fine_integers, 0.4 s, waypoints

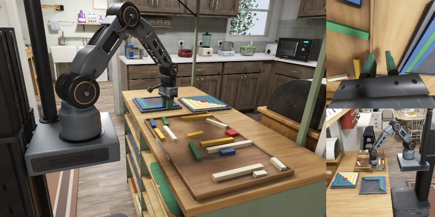R 491 201 69, -1 1 -100, -30 96 1, 26. Base. Camera 103 -757 435, 33 88 -35, 94 -35 2
49079,20064,6932,4685,-31012,-124,2565,0,0,0

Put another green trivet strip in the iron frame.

47681,4795,6933,10554,-29548,88,2565,-5,0,-1
